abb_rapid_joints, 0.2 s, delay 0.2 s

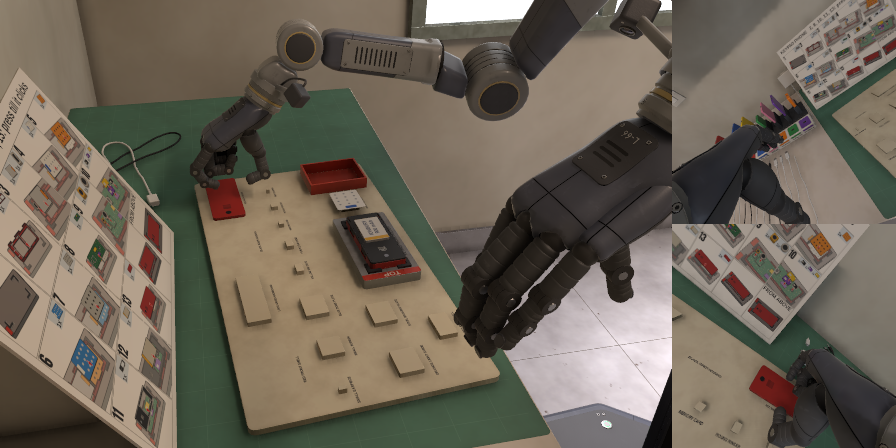R joints 31 38 -22 64 23 -63 -13, 627 -332 836, 0 3 -100, 100 1 0, 25, tips 16 19 106, 16 74 108, 6 44 74, -10 40 66, -21 39 59. L joints 26 40 -15 115 18 -115 2, 478 260 1049, 0 0 -100, -100 0 0, 96, tips 15 12 123, 21 -106 124, 4 -106 125, -13 -107 122, -28 -104 102. Torso joints 605. Base. Camera 720 571 1350, -23 -81 -54, -96 27 0
T_ROB_R: MoveAbsJ [31.0,37.7,-22.1,63.8,23.0,-63.0,-12.6], vmax, fine, tool0;
T_ROB_R: g_MoveTo 24.6;
T_ROB_R: Set_thumb [15.9,19.1,106.4];
T_ROB_R: Set_index [16.4,73.8,107.8];
T_ROB_R: Set_middle [6.2,43.6,74.2];
T_ROB_R: Set_ring [-9.9,40.0,66.3];
T_ROB_R: Set_little [-21.3,38.7,59.4];
T_ROB_L: MoveAbsJ [25.5,40.1,-14.7,114.6,17.9,-115.3,2.4], vmax, fine, tool0;
T_ROB_L: g_MoveTo 96.0;
T_ROB_L: Set_thumb [15.0,12.0,123.1];
T_ROB_L: Set_index [21.1,-105.7,124.2];
T_ROB_L: Set_middle [4.0,-106.2,125.3];
T_ROB_L: Set_ring [-12.6,-106.9,121.5];
T_ROB_L: Set_little [-28.2,-104.4,102.2];
Set_torso [605.1];
Set_base [0.0,0.0,0.0];

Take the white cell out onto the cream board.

T_ROB_R: MoveAbsJ [30.0,23.3,-24.9,87.1,13.8,-71.1,-4.1], vmax, fine, tool0;
T_ROB_R: g_MoveTo 21.0;
T_ROB_R: Set_thumb [16.2,21.0,106.3];
T_ROB_R: Set_index [16.5,71.0,106.8];
T_ROB_R: Set_middle [6.2,43.7,74.0];
T_ROB_R: Set_ring [-9.9,40.4,65.7];
T_ROB_R: Set_little [-21.3,39.7,58.9];
Set_base [0.1,0.1,0.0];
